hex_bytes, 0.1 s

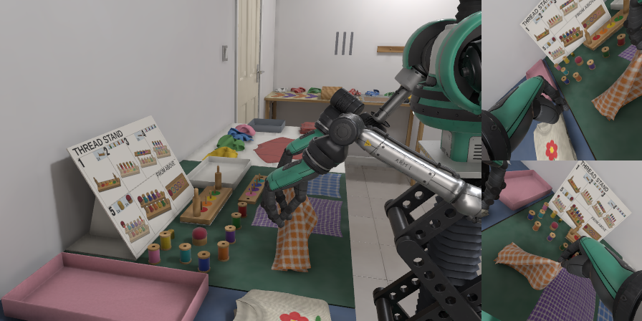R 150 334 894, 0 100 -4, -99 1 11, 0, tips 8 58 120, 17 63 126, 4 71 125, -13 61 121, -28 63 109. L 92 336 700, 0 100 4, 94 1 -33, 0, tips 11 -50 118, 20 -39 121, 5 -56 124, -13 -47 122, -28 -49 109. Base. Camera 496, 0 30 95, 100 -1 0

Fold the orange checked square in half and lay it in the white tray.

7FF8048017F37FC800FFF800800800800800800800800800800800800800800800800800800800800800FFF8008008008007E68078008008008007EC8007FF7E6800800800800
